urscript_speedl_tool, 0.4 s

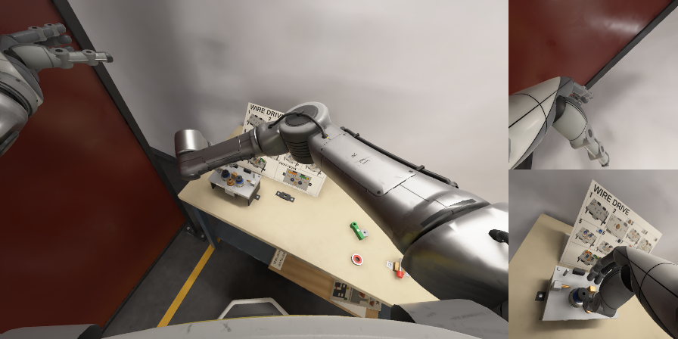R -116 623 506, 0 100 1, 78 0 63, 34, tips 14 26 134, 26 74 135, 7 77 135, -11 45 65. L -313 146 404, 51 10 85, 85 7 -52, 104, tips 9 10 133, 25 -112 135, 6 -113 135, -11 -113 131. Base. Camera 781, 0 78 62, 100 0 0

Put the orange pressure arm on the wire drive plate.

speedl(in_tool([0.000, 0.000, -0.001, 0.00, 0.00, 0.00]), a=5) # right
rq_move(168) # right
set_thumb([0.000, 0.000, 0.000]) # right
set_index([0.000, 0.003, 0.000]) # right
set_middle([-0.001, -0.005, 0.000]) # right
set_ring([0.000, 0.000, 0.008]) # right
speedl(in_tool([0.000, 0.000, 0.000, 0.00, 0.00, 0.00]), a=5) # left
rq_move(0) # left
set_thumb([0.000, 0.000, 0.000]) # left
set_index([0.000, 0.000, 0.000]) # left
set_middle([0.000, 0.000, 0.000]) # left
set_ring([0.000, 0.000, 0.000]) # left
set_base([0.000, 0.000, 0.000])
